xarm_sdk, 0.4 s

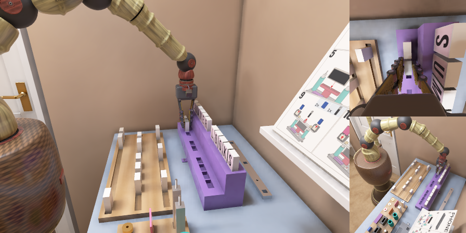R 726 152 895, 0 0 -100, 98 -18 0, 22. Base. Camera 395 -714 1303, 28 88 -38, 95 -31 -2
arm.set_servo_cartesian([725.7, 152.4, 895.2, -179.9, 0.0, 79.6])
arm.set_gripper_position(143)
base.move(0.0, 0.0, 0.0)

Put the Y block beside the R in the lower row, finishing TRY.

arm.set_servo_cartesian([725.1, 153.0, 936.6, -179.9, -0.1, 79.6])
